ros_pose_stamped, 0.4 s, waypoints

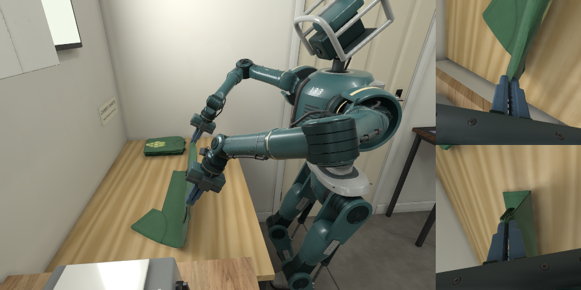R 541 -223 983, 50 -1 -87, -87 0 -50, 4. L 543 215 983, 51 0 -86, -86 -2 -51, 4. Base. Camera 496 803 1458, -6 -90 -44, -100 7 -2
right_pose: {position: {x: 0.5408, y: -0.2234, z: 0.9834}, orientation: {x: -0.685, y: 0.682, z: -0.184, w: 0.179}}
right_gripper: {position: 0.0043}
left_pose: {position: {x: 0.5431, y: 0.2153, z: 0.9832}, orientation: {x: -0.689, y: 0.675, z: -0.187, w: 0.184}}
left_gripper: {position: 0.0037}
base: {forward: 0.0000, left: 0.0000, turn_left: 0.000}

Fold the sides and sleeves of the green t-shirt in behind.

right_pose: {position: {x: 0.5148, y: -0.2231, z: 0.9613}, orientation: {x: -0.685, y: 0.683, z: -0.182, w: 0.177}}
right_gripper: {position: 0.0000}
left_pose: {position: {x: 0.5161, y: 0.2152, z: 0.9614}, orientation: {x: -0.691, y: 0.676, z: -0.183, w: 0.176}}
left_gripper: {position: 0.0006}
base: {forward: 0.0001, left: 0.0000, turn_left: 0.000}
